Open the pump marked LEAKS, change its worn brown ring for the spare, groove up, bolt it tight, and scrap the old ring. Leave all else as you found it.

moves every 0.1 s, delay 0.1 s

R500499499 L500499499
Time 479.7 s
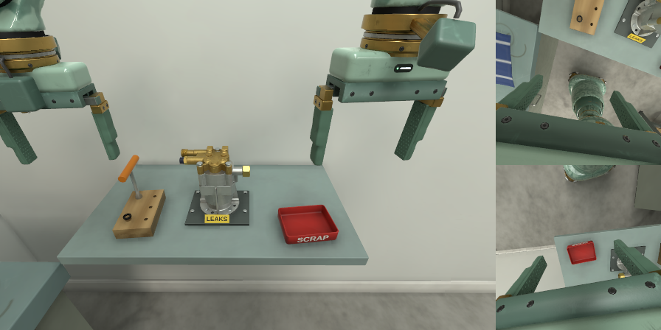C533 R536540320499600500401499489110e599504288 L433545328500600501599500510110e391510272

R500497499 L500497499
R500490498e500490496 L500490498e503484494
R501481498501500500500e499480493 L500481498501500500500e505472491
R501473497e498473491 L501472497e507466490
R500472497e497472492 L501471497e508468492
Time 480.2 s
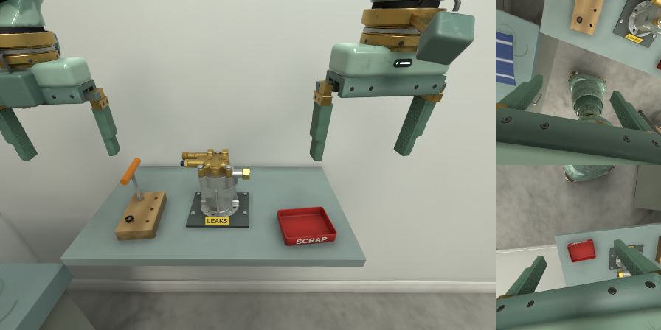C533 R536539321499600501401499489110e599504289 L433544330500600501599500510110e392508272

R500474500e496474493 L500473500e508471494
R500477501e497476494 L500478501e507475496
R500480500e497478495 L499481500e505478496
R500481500e498479495 L500480500e505478497
R500482500e498479496 L500481500e505479498
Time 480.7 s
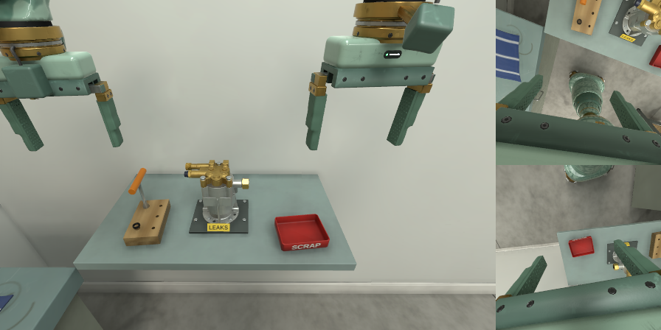C533 R535537326499600500401499489110e597502290 L433542334500600501599500510110e395505274

R500483501500500500500e498479497 L500484501e504480498
R500490501e499484498 L500491501499500500500e502485499
hold
hold
R500500500
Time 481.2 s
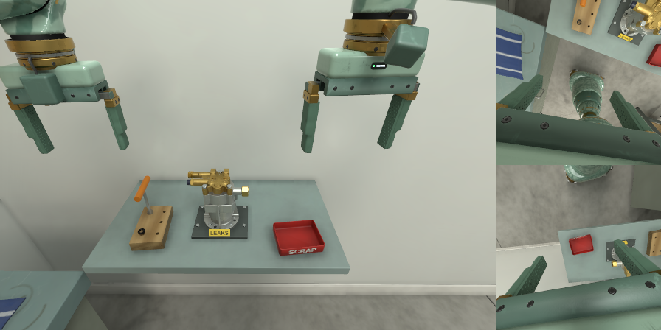C533 R535541330499600500401499489110e596502292 L432546338500600500599500510110e397505277

R500498499500500500500
hold
R500499499 B501501501
B503502505
B506505512
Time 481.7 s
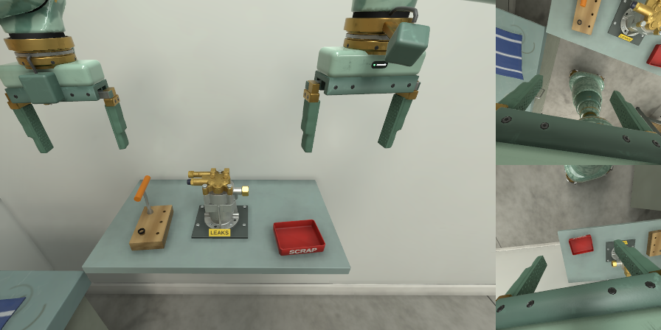C533 R535540329499600500401499489110e596502292 L432545338500600500599500510110e397505277

B510508519
L498500500 B514511524
B517513529
B520516535
B522518539
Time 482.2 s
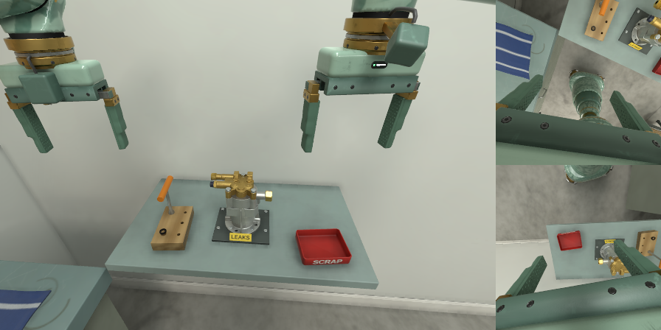C533 R535541329499600500401499489110e597502290 L432545338500600500599500510110e398505277

B523519541
B524519543
B524520544
B524520544
B524520543
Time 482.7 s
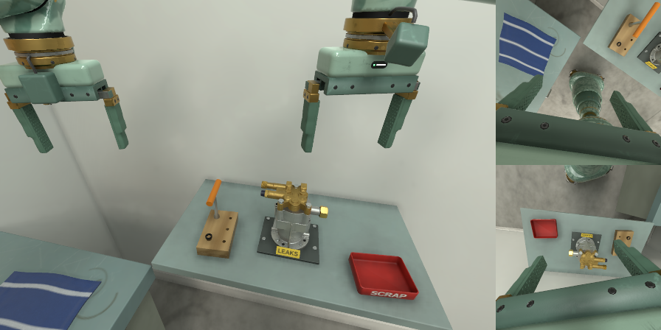C533 R535541329499600500401499489110e595502292 L432545338500600500599500510110e397505276

B523519542
B521517538
B518515533
B516513528
B513510522
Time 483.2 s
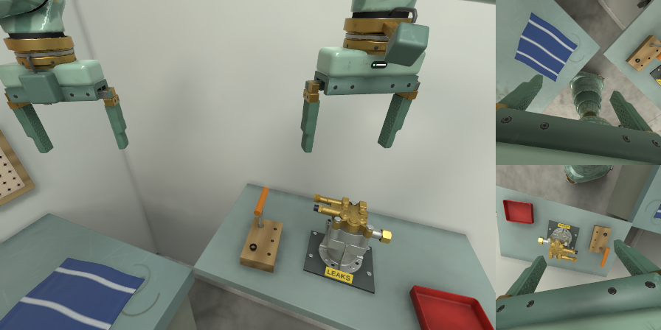C533 R535541329499600500401499489110e597502290 L432546338500600500599500510110e398505276

B510507517
B506504510
hold
hold
R500503501500511500500
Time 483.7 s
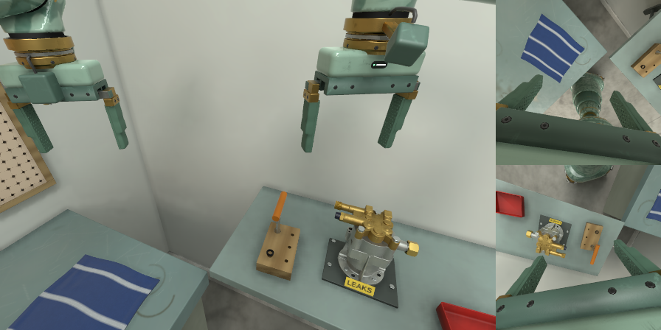C533 R535540329499600500401499489110e596502292 L432546338500600500599500510110e397505276

R498507506500523500500
R495511511500538500500
R495514513500548500500
R495516514501553500500
R495516515501555500500
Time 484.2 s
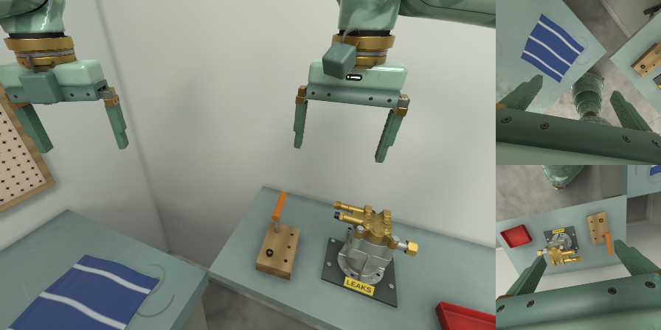C533 R533546334500600500412500547110e594505295 L432545338500600500599500510110e397505276

R494515514501554500500
R495516514500554500500
R495516515501555500500
R495516515501555500500
R494516514501555500500
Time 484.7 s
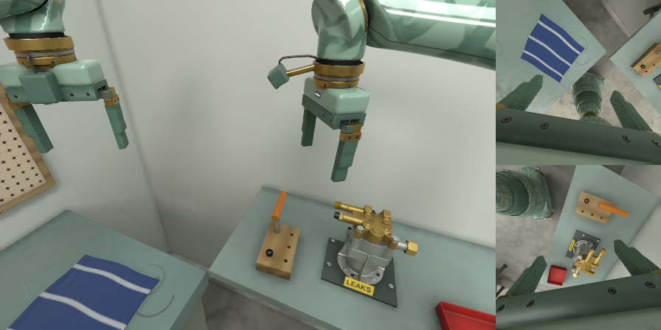C533 R530555343500600500500500600110e589512302 L432545338500600500599500510110e397505276

R494516514501555500500
R495516514501554500500
R495516514501554500500
R495516514501555500500
R494516515501555500500
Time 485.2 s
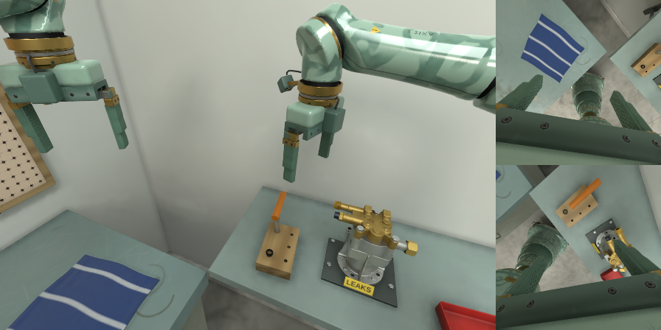C533 R528563350500600500578500563110e585518306 L432545338500600500599500510110e397505276

R494515515501554500500e490519509
R495516514501554500500
R495516514501555500500
R495515515501554500500
R494515514501554500500
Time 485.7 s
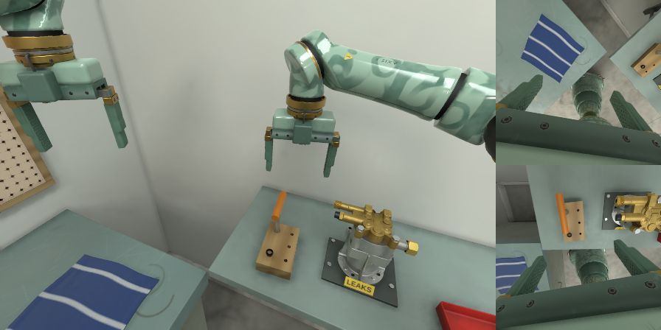C533 R525571358500600499595500470110e580527310 L432545338500600500599500510110e397505276

R494516514501555500500
R495516515501554500500
R495516515501554500500
R495515515502555500500
R494515514502553500500
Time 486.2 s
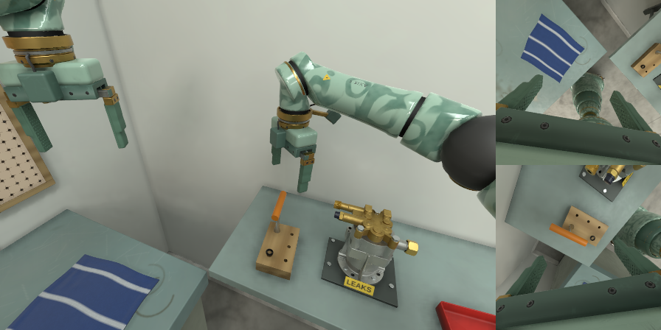C533 R522581366500600500517499401110e571536314 L432545338500600500599500510110e397505276

R495512511501543500500
R497509508500531500500
R499504504501517501500
hold
hold
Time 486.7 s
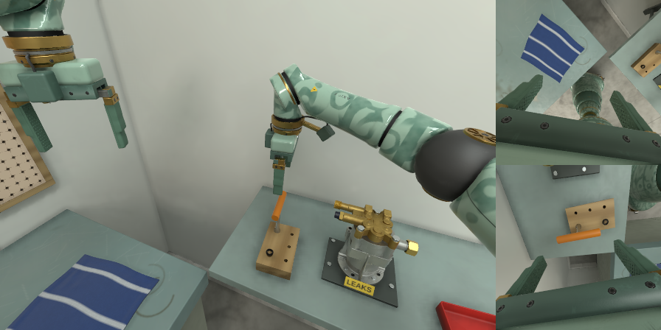C533 R520585370500600500469500405110e566540314 L432545338500600500599500510110e397505276

hold
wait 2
R500499499
R499498499
hold
hold
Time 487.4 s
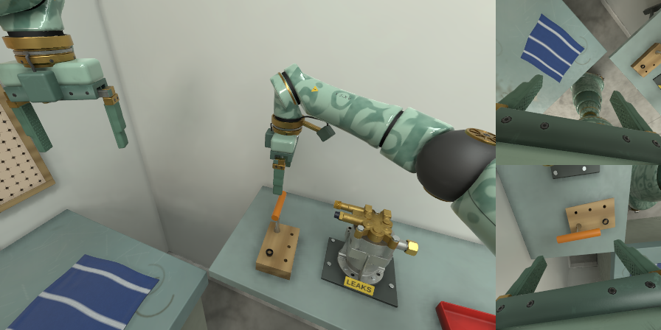C533 R520585370500600500469500405110e567540315 L432545338500600500599500510110e397505276

hold
R500509500500501500500
R500519500
R500530499499501500500
R500536499499502500500
R500533500
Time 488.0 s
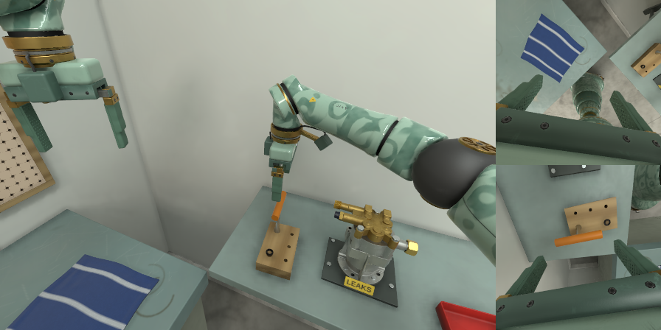C533 R520592370500600500468500405110e567544315 L432545338500600500599500510110e397505276

R500524500501501501500
R500512500
R501504499
hold
hold
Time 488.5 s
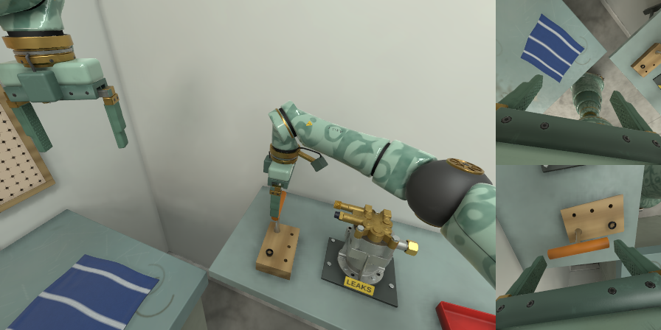C533 R520603370499600500466499406110e567551314 L432545338500600500599500510110e397505276

R500507500499500499500e495507499
R500515500
R500523500
R500523500
R500519499
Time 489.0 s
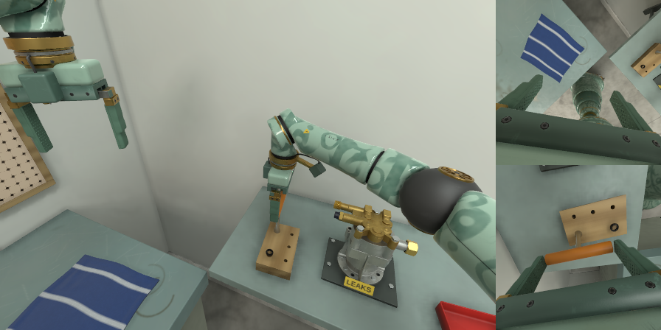C533 R520609370500600499466499406110e566555314 L432545338500600500599500510110e397505276

R500512499
R500506499
hold
hold
R500500500500500500460
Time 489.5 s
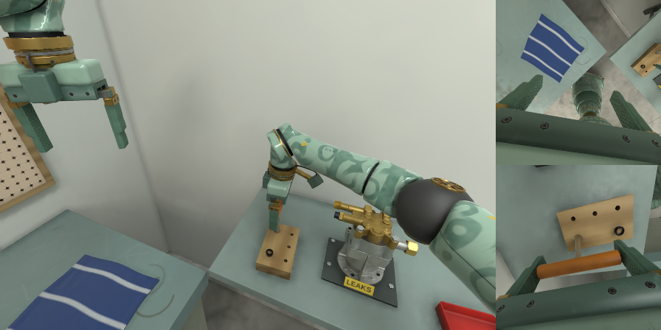C533 R520615370500600499466499406110e565558314 L432545338500600500599500510110e397505276

R500500500500500500460
R500500499500500500490
R500500499500500500490
R500500500500500500490
hold
hold
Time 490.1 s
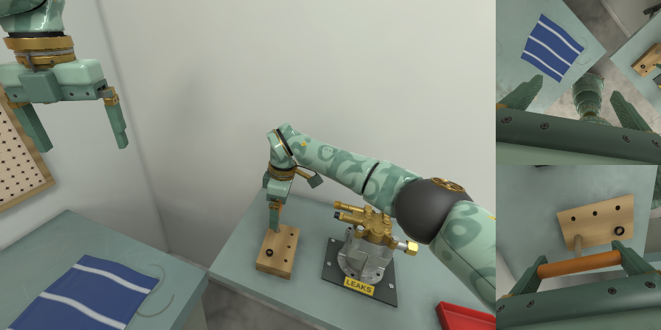C533 R520615370500600499466499406104e565558314 L432545338500600500599500510110e397505276

R500497499
R500494499
R501489500
R501485500
R500481499
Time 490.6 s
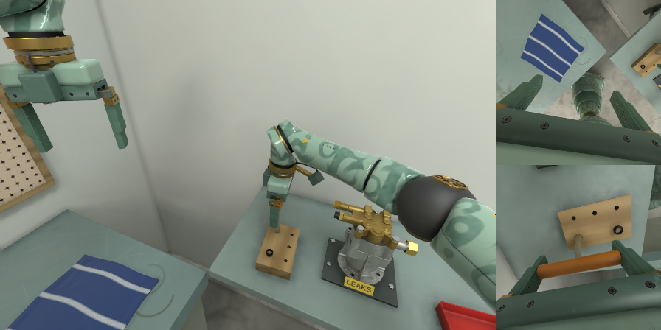C533 R520612370500600499466499406104e565556314 L432545338500600500599500510110e397505276

R500478499
R505478496
R511478491
R519471485500501500500
R525462482500502500500
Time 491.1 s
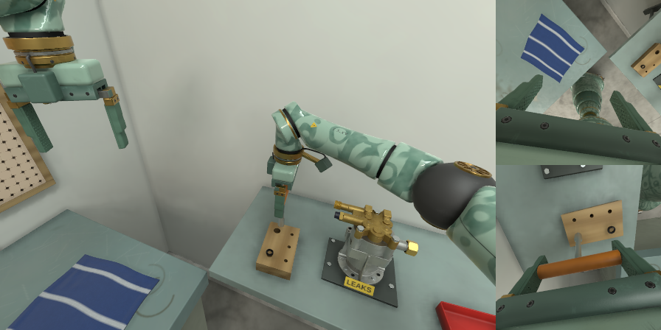C533 R524600367500600499466500406104e573550313 L432545338500600500599500510110e397505276

R529458480
R529458479499502500500
R528458480499502500500
R529458479499502500500
R532463477500502500500
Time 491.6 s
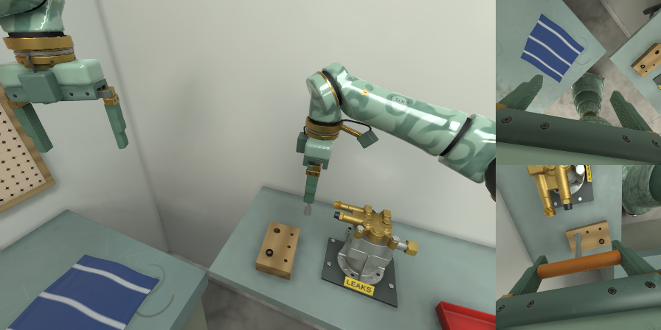C533 R539578357500600500463500407104e591539308 L432545338500600500599500510110e397505276

R535470474500502500500
R540479472500502500500
R542487471499502500500
R535495475499502500500
R524500482
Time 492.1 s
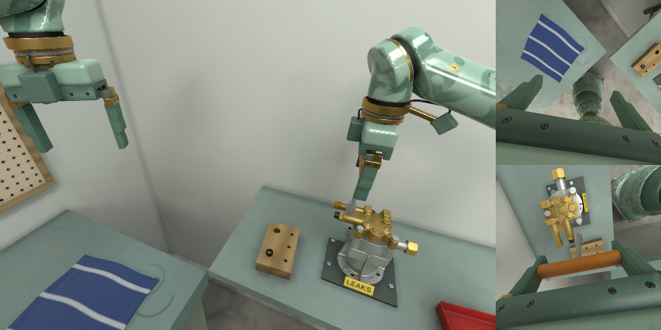C533 R557569345499600500460500408104e606535299 L432545338500600500599500510110e397505276

R512501491499501499500
hold
R500500499
hold
hold
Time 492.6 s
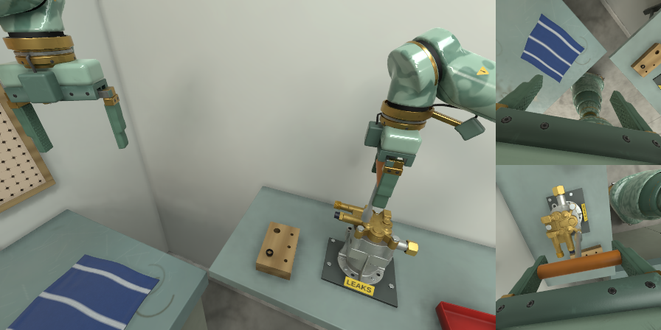C533 R562569342500600499459500409104e612535294 L432545338500600500599500510110e397505276

R499509500501500501500
R498518500
R499516500
R500508500
R500503499
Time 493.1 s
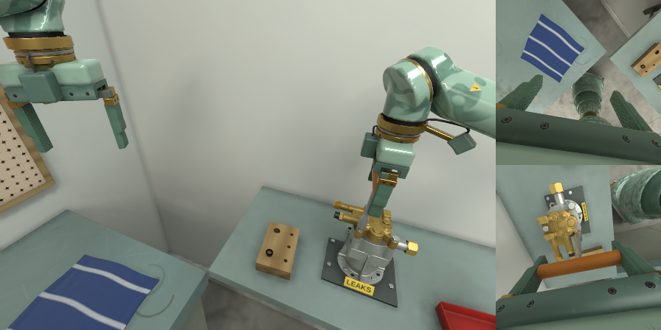C533 R561575342499600500459500409104e613539294 L432545338500600500599500510110e397505276

R499503499
hold
hold
hold
hold
R500499499501479500500
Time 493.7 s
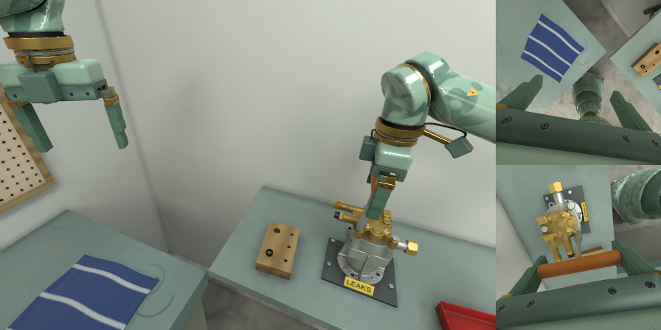C533 R561576342499600500459500409104e613540294 L432545338500600500599500510110e397505276

R501499500501457500500
R501499500500447500500
R501499500500446500500
R500499500501447499500
R500499500501446499500
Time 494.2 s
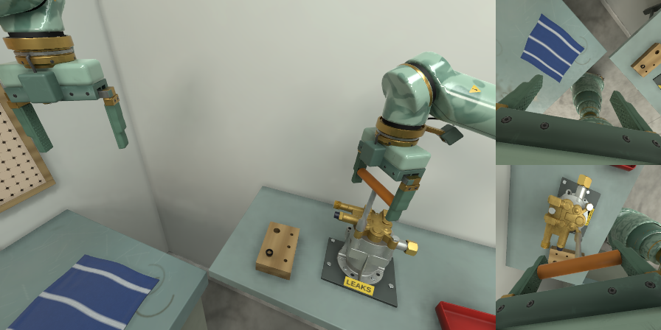C533 R561576342499600500535500406104e613536293 L432545338500600500599500510110e397505276

R500499500501447499500
R500498500500446500500
R500498500500446500500
R500499500501447500500
R500499500501446499500
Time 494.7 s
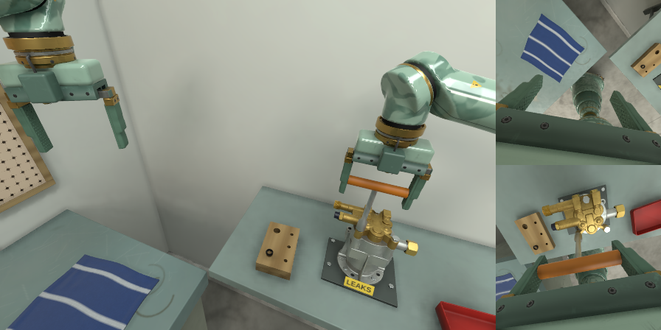C533 R561576342499600500597501475104e613532292 L432545338500600500599500510110e397505276

R500499500501446499500
R500499500500446499500
R500499500500447500500
R500499500500446500500
R500499499501446500500
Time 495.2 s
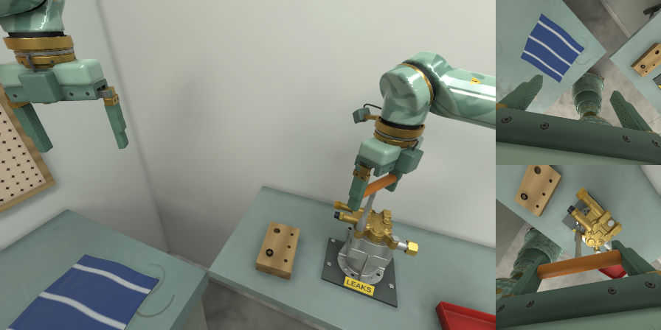C533 R561576342499600500575501566104e613529292 L432545338500600500599500510110e397505276

R500499499501446500500
R500499500501446500500
R500499500500446499500
R500499500500446499500
R500499499501447500500
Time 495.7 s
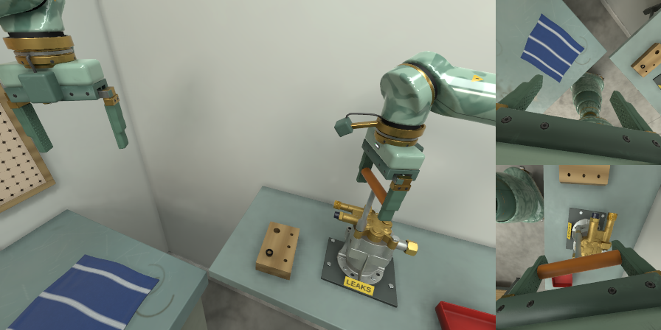C533 R561576342499600500497500600104e613527291 L432545338500600500599500510110e397505276

R500499499501446500500
R500499499501446500500
R500499499500447499500
R500499499500447499500
R500498499500450500500
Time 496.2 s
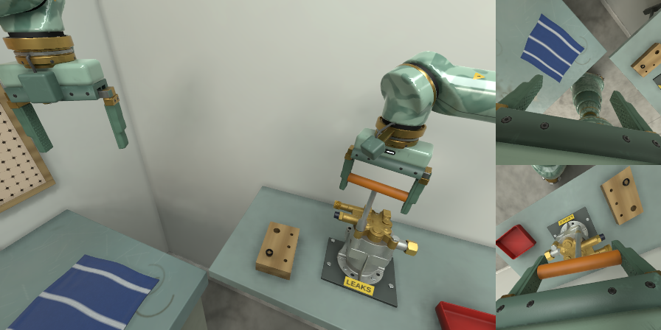C533 R561576342499600501416499554104e613524290 L432545338500600500599500510110e397505276

R501495499500468500500
R500492499500491500500
R500493500500520500500
R500496500500543500500
R500499500500555500500
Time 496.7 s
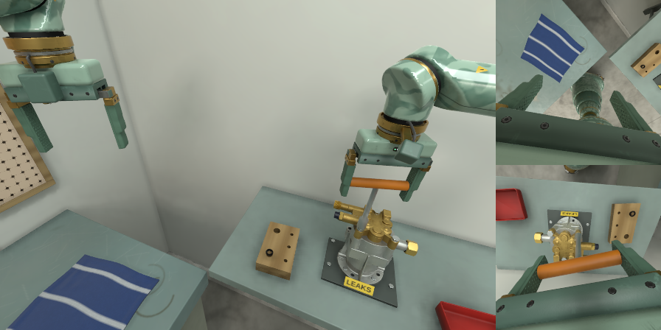C533 R561574342499600501402499520104e612523290 L432545338500600500599500510110e397505276

R500499500500557500500
R500499500500556500500
R500499500500556500500
R500500499500557500500
R500499500500556501500
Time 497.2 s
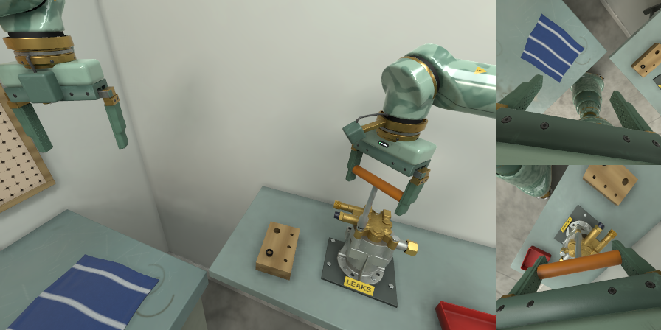C533 R561574342500600500474500597104e613526291 L432545338500600500599500510110e397505276

R500499499500556501500
R500499500500557500500
R500499499500556500500
R500499499500556500500
R501499499500557500500
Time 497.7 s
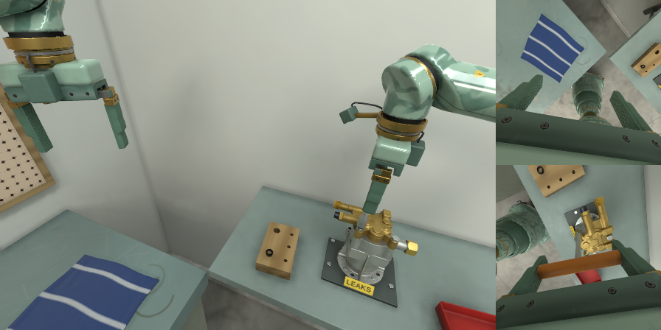C533 R561574343499600500561500579104e613528292 L432545338500600500599500510110e397505276

R501499500500557500500
R500499500500556500500
R500499499500557500500
R500499499500557500500
R500499499500556500500
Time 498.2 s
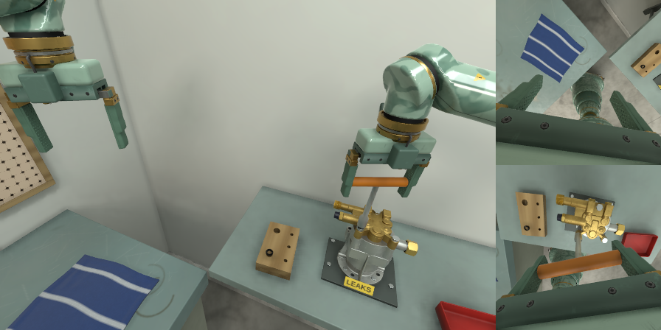C533 R561574342499600500597501478104e613533292 L432545338500600500599500510110e397505276

R500500499499556500500
R500499499500556500500
R500499499500557500500
R500499499500556500500
R500499499500556500500
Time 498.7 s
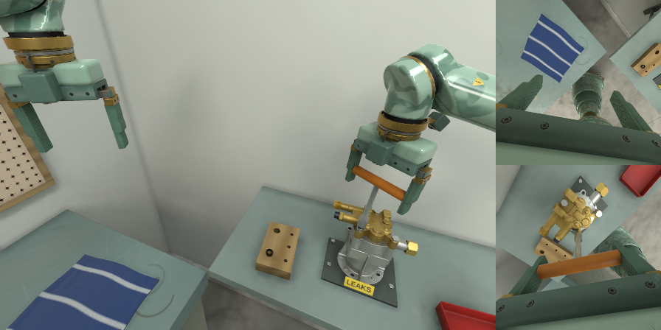C533 R561574342499600500532500405104e613537293 L432545338500600500599500510110e397505276

R499499499500556500500
R499499499500556500500
R499499499500553501500
R500501499500534501500
R500503499500513500500
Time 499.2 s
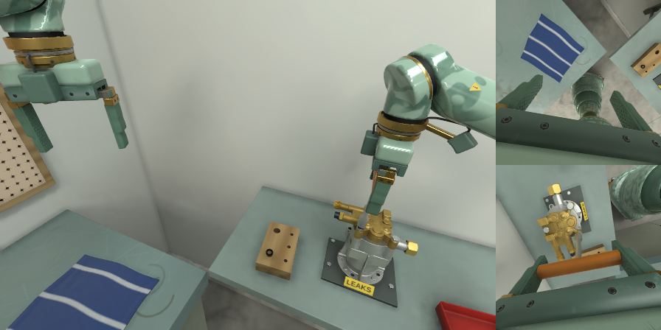C533 R561574342499600500440499420104e612541294 L432545338500600500599500510110e397505276

R500504500
R500504500
R500502499500500500500
hold
hold
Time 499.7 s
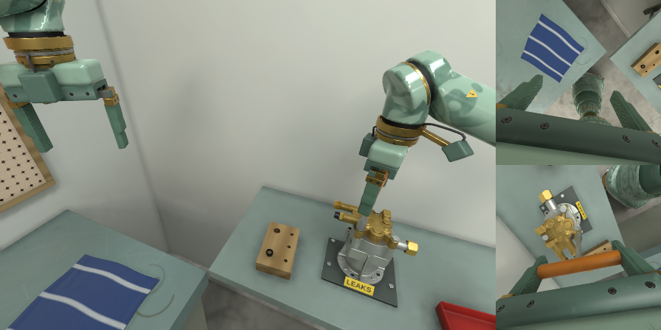C533 R561576342499600500436499423104e612542294 L432545338500600500599500510110e397505276

hold
R500499500500478500500
R500499500500455500500
R501499500501444500500
R501499500501444499500
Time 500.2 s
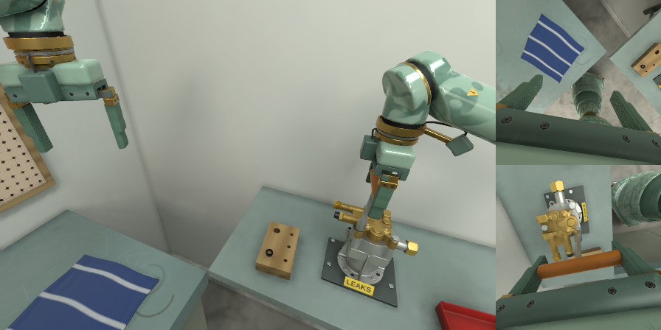C533 R561576342499600499472499404104e612541294 L432545338500600500599500510110e397505276

R500499500501444499500
R500499500501444499500
R501499500501444500500
R501499500501444500500
R500499500501444499500
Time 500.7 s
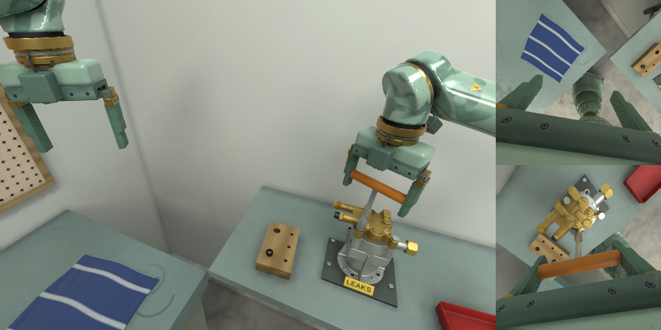C533 R561576342498600500567501426104e613536293 L432545338500600500599500510110e397505276

R500499500501444499500
R500499500500445499500
R501499500500444500500
R500499500501444500500
R500499500501444499500
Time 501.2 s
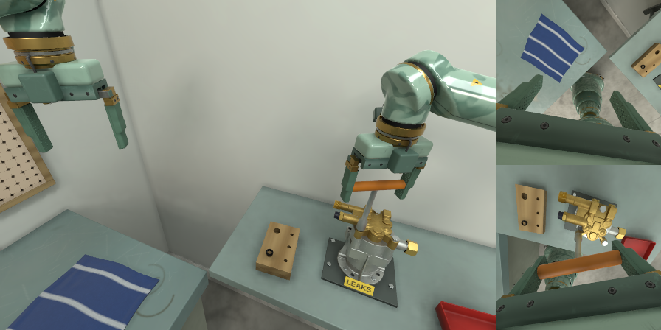C533 R561576342499600500598501518104e613532292 L432545338500600500599500510110e397505276

R500499500501444499500
R500499500500444499500
R500499500500444500500
R501499500501444500500
R500499499501444500500
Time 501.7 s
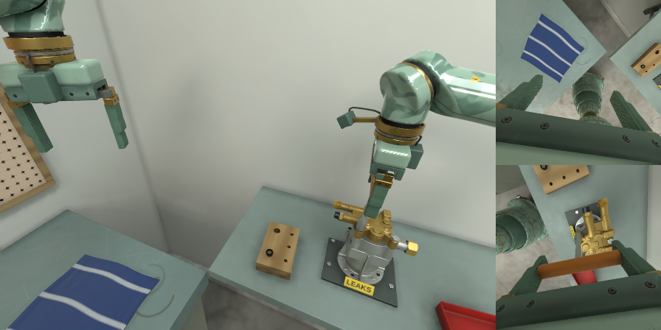C533 R561576342499600500537501593104e613529292 L432545338500600500599500510110e397505276

R500499499501443499500
R500499500501444499500
R500499500500443500500
R501499500500444500500
R500499499501443500500
